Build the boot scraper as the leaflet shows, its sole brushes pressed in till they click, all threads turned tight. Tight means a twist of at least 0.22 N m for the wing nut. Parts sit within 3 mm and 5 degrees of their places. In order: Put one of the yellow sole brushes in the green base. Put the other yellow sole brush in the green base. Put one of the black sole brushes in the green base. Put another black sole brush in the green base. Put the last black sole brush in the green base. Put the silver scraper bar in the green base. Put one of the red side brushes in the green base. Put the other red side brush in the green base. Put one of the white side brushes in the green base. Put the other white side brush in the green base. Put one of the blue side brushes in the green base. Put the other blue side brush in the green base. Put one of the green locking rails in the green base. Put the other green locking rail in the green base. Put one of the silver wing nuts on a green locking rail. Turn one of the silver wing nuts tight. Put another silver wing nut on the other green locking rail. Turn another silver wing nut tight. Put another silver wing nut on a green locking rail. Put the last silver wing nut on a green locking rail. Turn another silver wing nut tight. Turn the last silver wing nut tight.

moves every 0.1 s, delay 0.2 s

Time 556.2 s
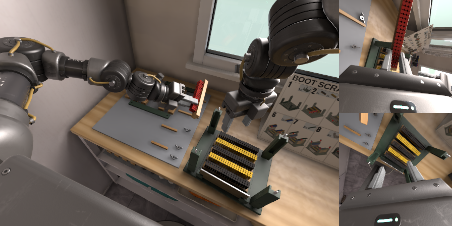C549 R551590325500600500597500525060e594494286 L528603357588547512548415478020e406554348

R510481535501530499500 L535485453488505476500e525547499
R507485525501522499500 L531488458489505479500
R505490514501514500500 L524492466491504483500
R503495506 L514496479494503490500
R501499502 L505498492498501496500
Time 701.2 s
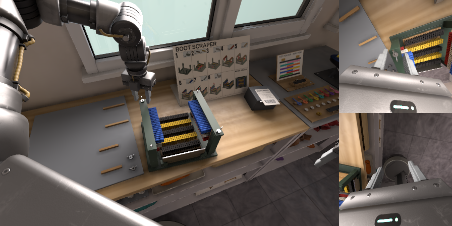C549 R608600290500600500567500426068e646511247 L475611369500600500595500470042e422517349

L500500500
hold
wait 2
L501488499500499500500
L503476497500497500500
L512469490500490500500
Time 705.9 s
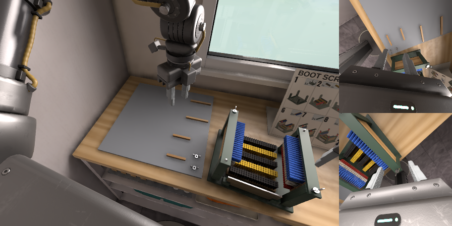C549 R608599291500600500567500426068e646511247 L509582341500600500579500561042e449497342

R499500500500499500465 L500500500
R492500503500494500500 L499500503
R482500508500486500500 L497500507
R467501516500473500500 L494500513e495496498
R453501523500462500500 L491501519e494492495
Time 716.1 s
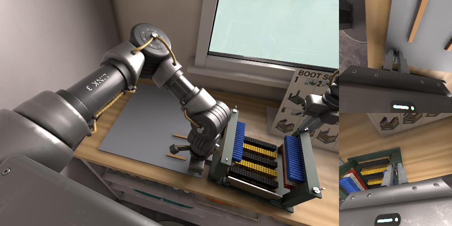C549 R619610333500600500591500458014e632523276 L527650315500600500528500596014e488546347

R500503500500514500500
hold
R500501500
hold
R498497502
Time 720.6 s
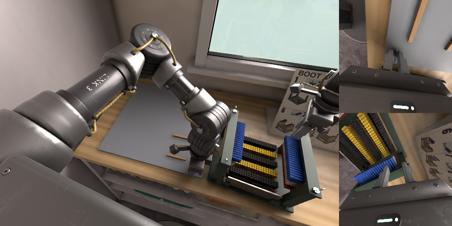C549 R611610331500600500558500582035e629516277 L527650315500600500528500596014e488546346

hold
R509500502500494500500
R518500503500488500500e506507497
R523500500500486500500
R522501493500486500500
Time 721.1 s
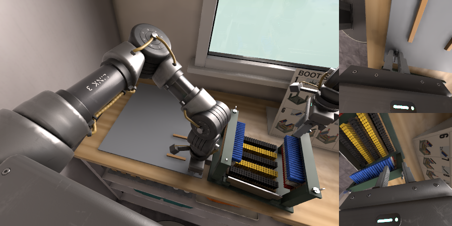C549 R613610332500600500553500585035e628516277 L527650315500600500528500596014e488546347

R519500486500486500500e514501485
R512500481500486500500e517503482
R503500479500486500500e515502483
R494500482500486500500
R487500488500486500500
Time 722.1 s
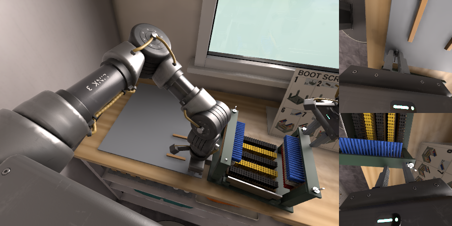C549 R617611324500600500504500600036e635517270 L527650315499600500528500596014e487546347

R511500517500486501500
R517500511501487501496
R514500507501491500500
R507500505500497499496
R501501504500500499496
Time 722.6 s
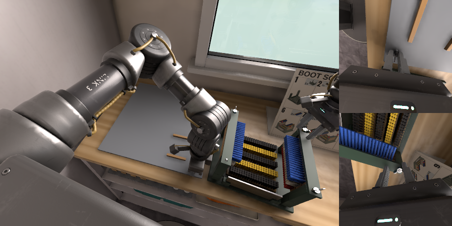C549 R618610331499600500478500598034e631517275 L527650315500600500528500596014e488546346

R498501504500500500496
R498500502500500500496
R500499501500502500496
R501499500500508500496
R500500500500517500496
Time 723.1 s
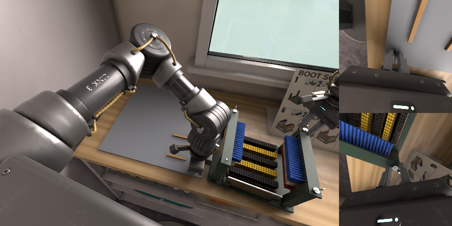C549 R619611333500600500475500597023e629517277 L527650315500600500528500596014e488546346

R499500500500532500496
R499500500500545500500
R500500500500553500496
R500500500500556500500
R500500500501557500496e504507499
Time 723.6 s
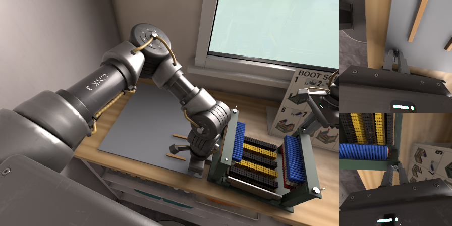C549 R619611333500600500519500598016e630520276 L527650315500600500528500596014e487546346

R500500500501557500500e501499499
R500500500500558500500
R500500500500558500500e500502501
R500500500500557500500e500500500
R500500500500557500500e499499501
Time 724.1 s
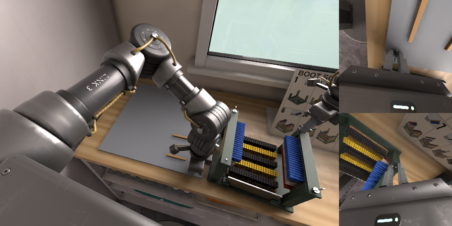C549 R619611333500600500594500534013e632523276 L527650315500600500528500596014e488546347

R500500500500557500500e499500501
R500500500500557500500e499499501
R500500500500556500500e499499501
R500500500500553500500
R500500500500541500500e499500501
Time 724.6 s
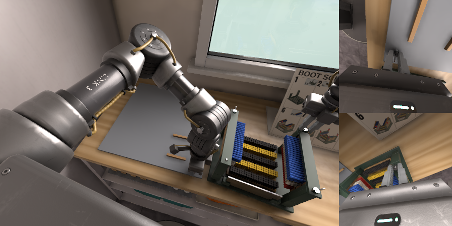C549 R619611333500600500578500437014e632523276 L527650315500600500528500596014e488546346

R500500500500528500500
R500500500500515500506
hold
hold
hold
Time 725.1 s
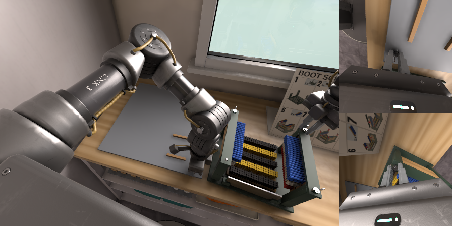C549 R619611333500600500528500404015e632523276 L527650315500600500528500596014e488546346

hold
R500500500500502500526
hold
hold
hold
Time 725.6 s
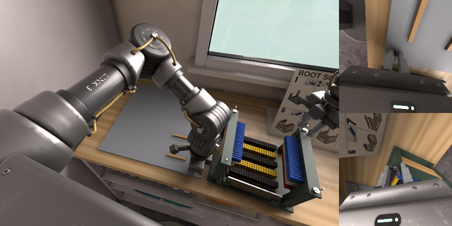C549 R619611333500600500526500404037e632523276 L527650315500600500528500596014e488546346

hold
hold
R499487500 L500494500
R499477500 L500486500
R499481500 L499473500e495476502
R499493499 L499462500e495467500
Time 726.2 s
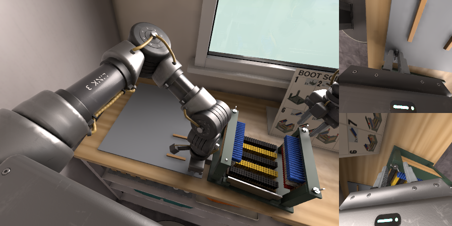C549 R619607333500600500526500403042e631522276 L527648315500600500528500596014e487546346

L501454499500502500500e493460499
L503450498500505500500e494459496
L505447497500509500500e495456492
L507445497500513500500e495454489
L509443495500517501500e495454486
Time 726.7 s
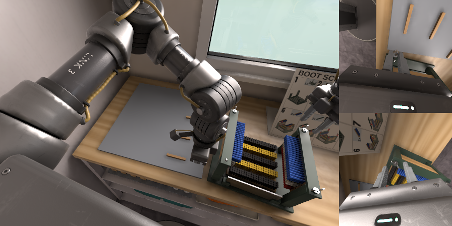C549 R619605333500600500526500403042e631519275 L527626314500600501533499594014e485529346

L511447494500522501500e497459484
L517463491500531500500e505471483
L522481489500540500500e515483483
L525494487500545501500e522491483
L526500488500546500500e524495483
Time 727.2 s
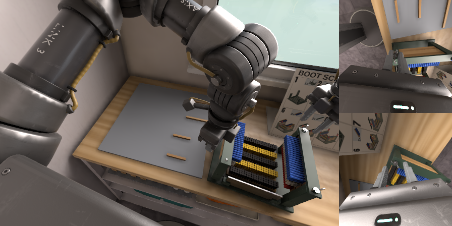C549 R619604333500600500526500403042e631519275 L534601311500600501569499572014e484507339

L522505489500540500500e521500486
L516509492500531500500e517503490
L508512496500518500500
L503512499
L500508499
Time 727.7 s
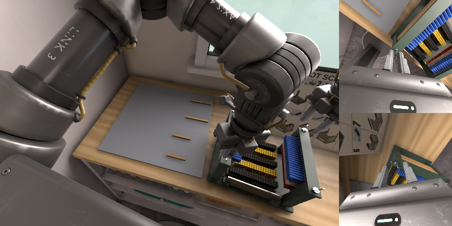C549 R619605333500600500526500403042e631519275 L545603306499600501599501511014e495505331

R500500500
hold
L500500500
hold
hold
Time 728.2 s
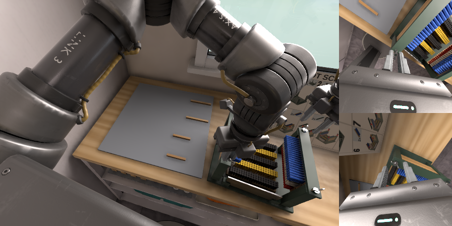C549 R619605333500600500526500403042e631519275 L545606306500600501600500509014e496508331

L501501500
L501503500
L501504499
L500505499
L500506500
L499506500
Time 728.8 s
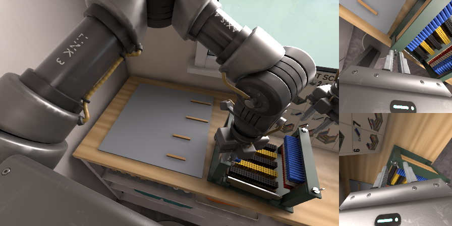C549 R619605333500600500526500403042e631519275 L546608305500600501600500509014e497509331

hold
L500502500
hold
hold
hold
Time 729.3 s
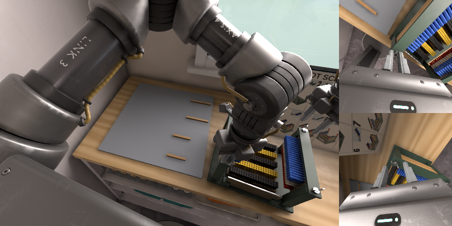C549 R619605333500600500526500403042e631519275 L546610306500600501600500509014e498510331

L500501499500502499500
L500502499500505499500
L500502500500518500500
L501502500500533500500
L501502500500545500500e502492493
L501502500500550501500
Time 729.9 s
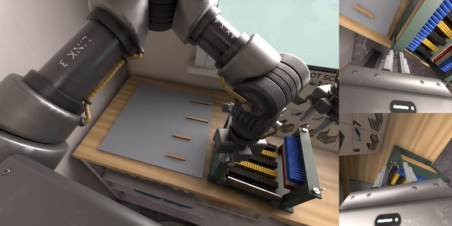C549 R619605333500600500526500403042e631519275 L545610306500600501600500491014e498510331

L501502499500542501500
L501502499500528500522
L501502499500514500500
L501502499500505500500
hold
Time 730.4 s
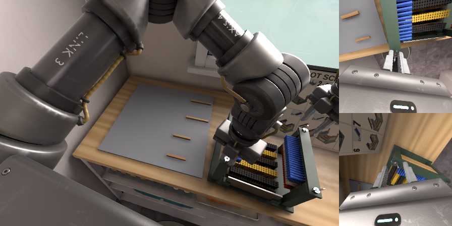C549 R619604333500600500526500403042e631519275 L545610306500600501572501431014e499506328

hold
L499499501
hold
L498498502
L495497503499499500500
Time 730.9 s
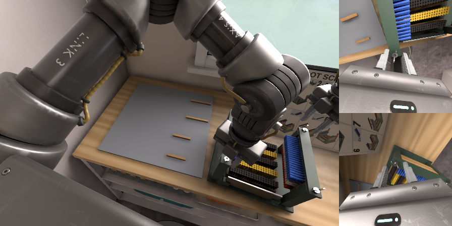C549 R619604333500600500526500403042e631519275 L545610305500600501571501429036e499506328

L490497497499494499500
L484499491500489499500
L480500495500487500500
L480500504500486501500
L487500513500486500500
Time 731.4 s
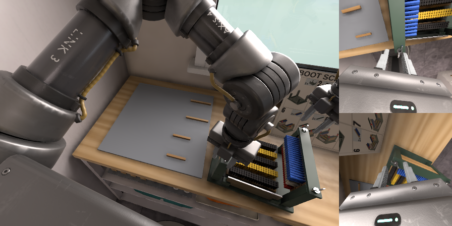C549 R619604333500600500526500403042e631519275 L540609304501600500578499437036e496505330

L494500518500486500500
L501500519500485500500e495501504
L507501516500485501500
L514500510500486500500
L518500501500486500500
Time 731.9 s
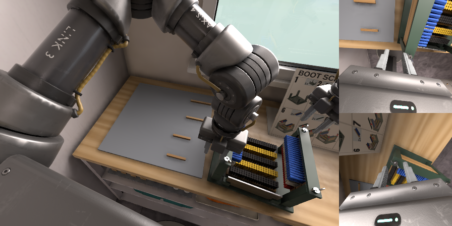C549 R619604333500600500526500403042e631519275 L537610311501600500592499460036e490506335

L517500491500486500500
L514500484501486500500
L508500479501486500500
L501500477500486499500
L493500477499486499500
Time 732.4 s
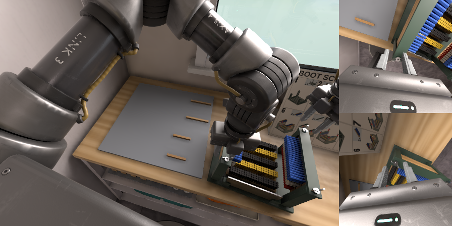C549 R619605333500600500526500403042e631519275 L544610308500600500599500484036e495509332

L486500483500486500500
L481500491500486500500
L480500500500486500500e489498507
L484500508499486501500e487498508
L491500514499486501500
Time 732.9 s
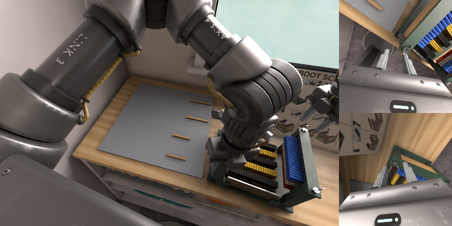C549 R619605333500600500526500403042e631519275 L539610300501600501599499510036e496509332

L498500518500486500500
L503500519501486500500
L512500514500486500500
L519500506500486500500
L520500495500486500500
